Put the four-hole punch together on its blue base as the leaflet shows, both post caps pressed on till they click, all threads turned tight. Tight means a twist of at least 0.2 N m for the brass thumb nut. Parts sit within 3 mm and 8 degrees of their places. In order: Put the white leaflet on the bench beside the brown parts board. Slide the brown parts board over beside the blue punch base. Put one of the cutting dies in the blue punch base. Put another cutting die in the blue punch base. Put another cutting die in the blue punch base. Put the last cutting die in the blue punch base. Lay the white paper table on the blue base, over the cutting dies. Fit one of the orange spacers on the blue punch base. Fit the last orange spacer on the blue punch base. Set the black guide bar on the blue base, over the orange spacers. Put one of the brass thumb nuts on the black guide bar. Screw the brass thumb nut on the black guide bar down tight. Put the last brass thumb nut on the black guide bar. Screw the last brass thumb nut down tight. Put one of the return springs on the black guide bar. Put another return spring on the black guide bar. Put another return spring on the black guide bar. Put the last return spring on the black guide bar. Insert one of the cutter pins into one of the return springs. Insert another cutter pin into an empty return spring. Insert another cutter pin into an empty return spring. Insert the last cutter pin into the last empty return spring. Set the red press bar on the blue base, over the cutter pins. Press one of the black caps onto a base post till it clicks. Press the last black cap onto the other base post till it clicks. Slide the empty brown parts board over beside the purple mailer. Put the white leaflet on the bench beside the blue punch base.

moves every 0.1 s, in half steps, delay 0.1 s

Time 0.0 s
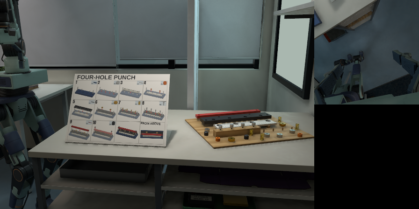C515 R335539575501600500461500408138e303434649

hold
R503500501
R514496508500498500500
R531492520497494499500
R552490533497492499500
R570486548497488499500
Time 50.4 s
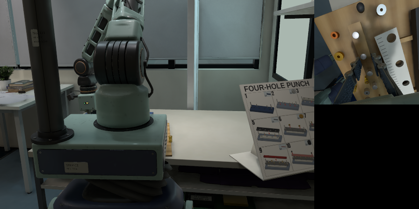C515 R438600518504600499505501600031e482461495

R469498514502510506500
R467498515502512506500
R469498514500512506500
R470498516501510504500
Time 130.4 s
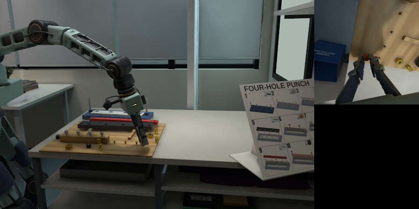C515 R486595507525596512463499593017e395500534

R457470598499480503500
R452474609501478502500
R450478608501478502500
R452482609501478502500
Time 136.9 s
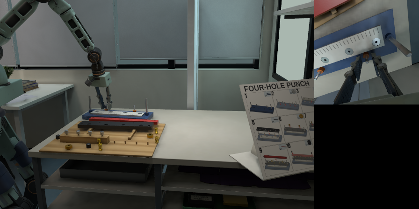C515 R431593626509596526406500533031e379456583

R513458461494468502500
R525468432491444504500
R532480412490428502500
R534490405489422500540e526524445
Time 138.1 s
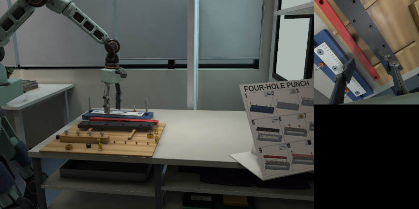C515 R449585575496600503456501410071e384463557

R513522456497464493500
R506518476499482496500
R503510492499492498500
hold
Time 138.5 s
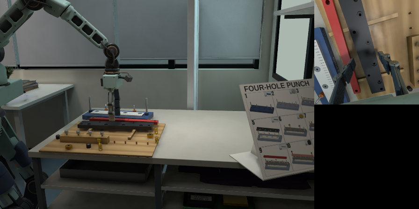C515 R453589565500600500485500401071e385466551

hold
R498500501
hold
hold
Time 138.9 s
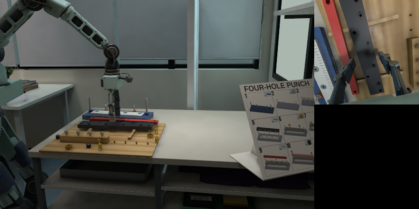C515 R453590565501600500486500401071e385466550

hold
R500508500
R502516499
R502526499
R500532500
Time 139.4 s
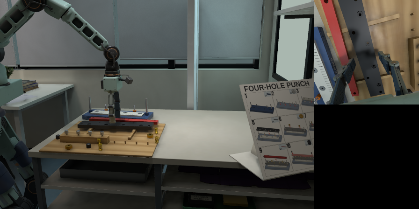C515 R453592565500600500485500401071e386467551

R500530500
R500524500
R502516499
R502508499
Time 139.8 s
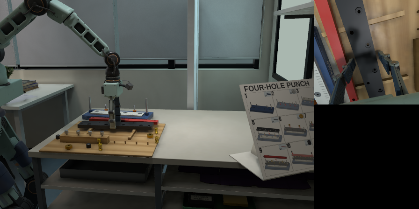C515 R453598565500600500485500401071e388470551

R500504500
hold
R498500501501500502500
R500500500501500502460
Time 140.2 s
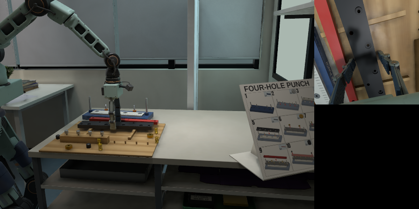C515 R453599565500600500485500401071e389471551

R500500500500500500460
R500500500500500500460
R500500500500500500460e499502492
R500500500500500500490
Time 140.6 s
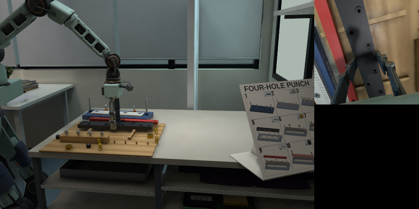C515 R453599565500600501485501401058e389471551

R500500500500500500490
R500500500500500500490
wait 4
R500496500
R500492500
R500484500
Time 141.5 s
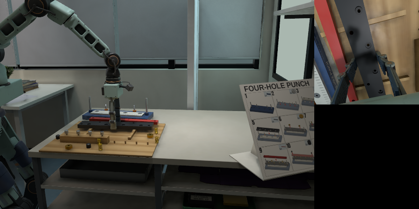C515 R453599565500600501485501401058e389472550

R502474499
R502474499
R500476500
hold
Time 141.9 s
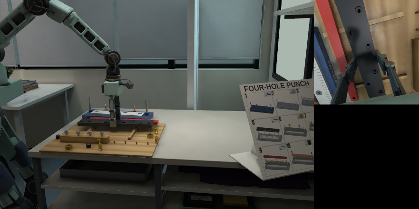C515 R453596565500600501485501401058e388470550

R501488502
R500494500
hold
hold
R500478504
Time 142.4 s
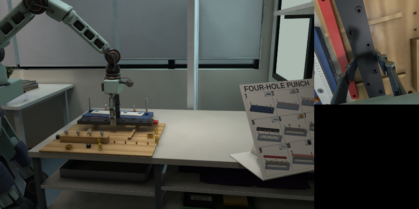C515 R453594565500600501485501401058e387469550

R500460511
R500436532499502498500
R497420557500504500500
R496420583500506500500
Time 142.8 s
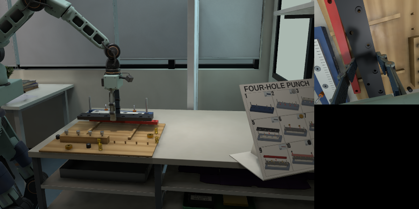C515 R453589566500600501485501401058e385465552

R495430597500506500500
R495444607500504500500
R494454612500504500500e497488548
R496466615502506499500
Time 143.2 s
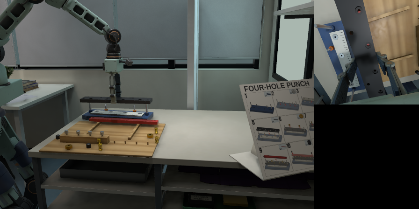C515 R451573587500600500480500402058e381458562

R496478611502506499500
R495494597502504499500
R496508577500504500500
R498516544
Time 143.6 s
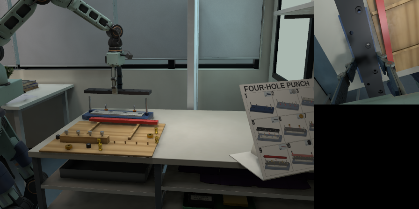C515 R450569611500600501476501403058e382459573

R499518520
R500508504
hold
hold
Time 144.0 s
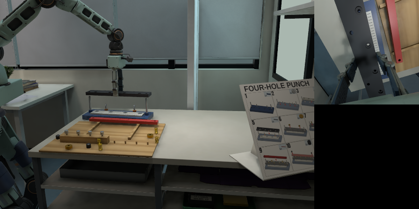C515 R450573618499600501475500403058e384461578

hold
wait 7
R497498499
R497502499
R497502499502500499500
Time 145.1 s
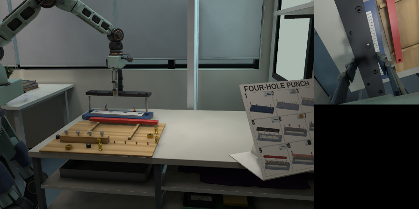C515 R450574618500600501475501403058e384461577

R498500501
R499500498
R500502500
R500504500
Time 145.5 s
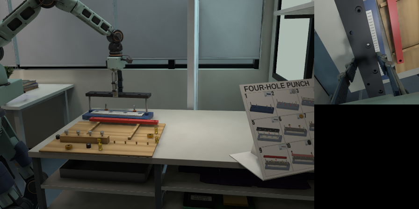C515 R450575618500600502475501403058e385462577

R498504501
R497502499
hold
hold
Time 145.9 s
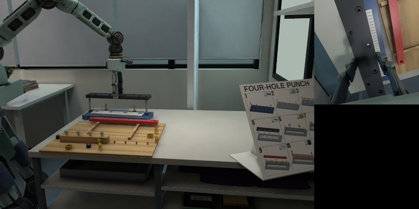C515 R450577618500600502475501403058e385462577

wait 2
R500504500
R500516500
R500526500
R500528500
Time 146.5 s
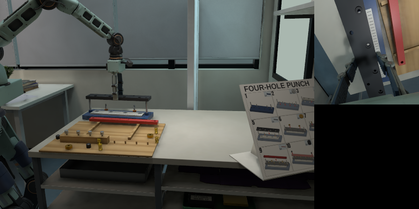C515 R450579617500600502475501403058e386464578

R498528501
R500528500499500498500
R500528500
R500528500e514520497
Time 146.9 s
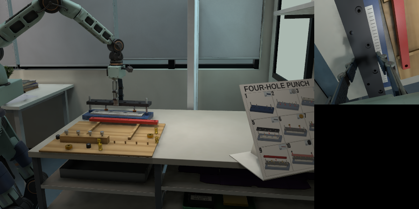C515 R450587618500600501475501403058e389467579

R500522500e511518496
R499516498e506510500
R500506500
R500502500
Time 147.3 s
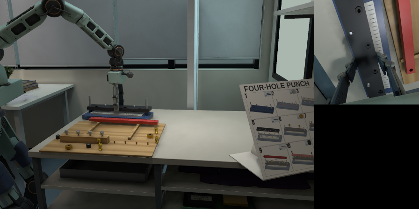C515 R450593618500600501475501403058e391471579

hold
hold
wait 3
R499500498500500500513
hold
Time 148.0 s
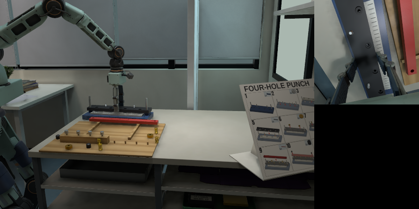C515 R450594618500600501475501403058e391471579

R497500499
hold
hold
hold
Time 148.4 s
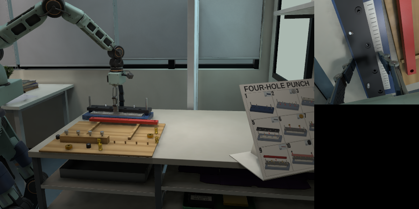C515 R450594618500600501475501403071e391471579

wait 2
R500484500
R502468495499502498500
R510452477499506498500
R523446455499512496500
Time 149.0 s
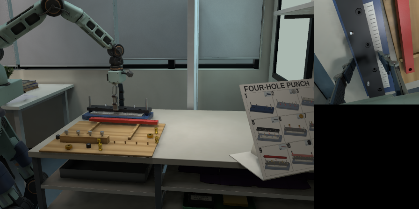C515 R450591617501600501474501403071e390469579

R536452428498518494500
R545466407498522494469
R550478397498526494500
R551490394497526493500
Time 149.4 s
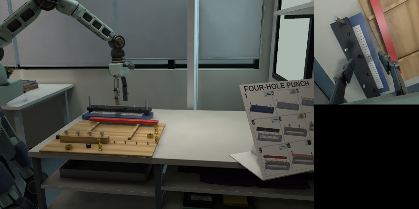C515 R457581603504600500463501407071e387464573

R552498396496526491500e508512465
R552502396495526493500e512520465
R554506395495526493500e516528470
R554510395495526493500e518532474
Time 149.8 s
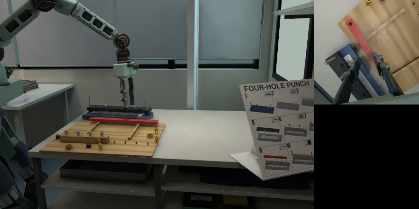C515 R469580580509600496445502417040e389467565

R552514396493526494500e519538478
R553518398493526494500e523546476
R551524401493526494500
R550530403493524494500
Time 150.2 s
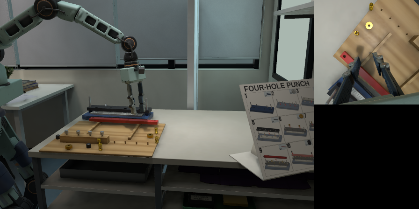C515 R480583558511599491430501429040e394476559

R542534419495520493500
R534534438496514495500
R522528463497508497500
R512522482497504497500
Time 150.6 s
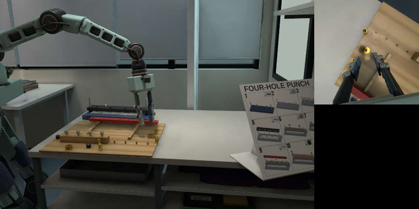C515 R489589541512598486420502440040e399491555

R504512494
hold
hold
hold
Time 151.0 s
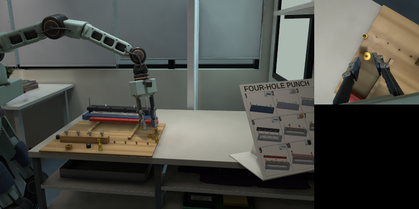C515 R491593537513598484418502442040e400494555

hold
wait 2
R502506499
R501514497501500502500
R503524497
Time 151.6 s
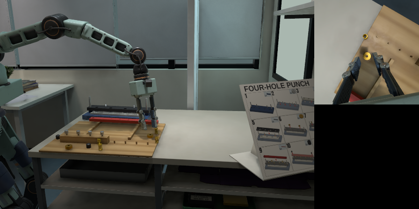C515 R492593537513598484418502442040e400494555

R505530496
R503528497
R501522497
R503514497
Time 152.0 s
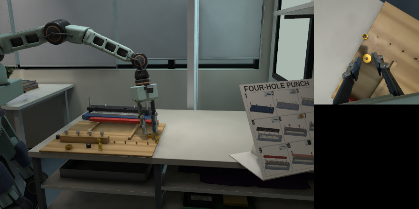C515 R492599536512598485418501442040e402500555

R501510497
hold
hold
hold
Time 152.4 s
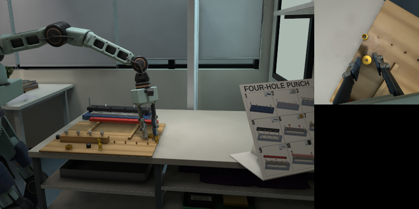C515 R492601536512598485418501442040e402502555

R500500500500500500460
hold
hold
hold
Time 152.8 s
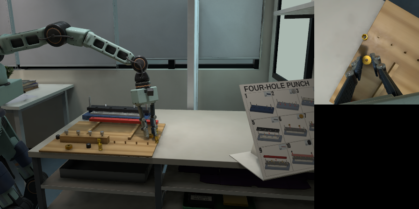C515 R492601536513598485418501442025e402501555

hold
hold
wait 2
R500484500
R500468500
